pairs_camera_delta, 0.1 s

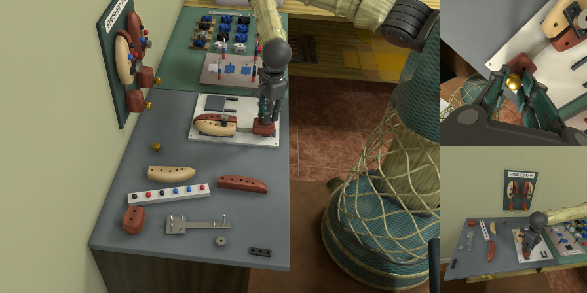R 160 -106 1310, -1 70 71, -42 -65 63, 25. Base. Camera 953, 2 -70 -71

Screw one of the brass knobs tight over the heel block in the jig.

position x=+0 y=+1 z=+2 rotation rx=-0.4 ry=+17.9 rz=+18.1 grip=-25 | base forward=+0 left=+0 turn_left=+0.0
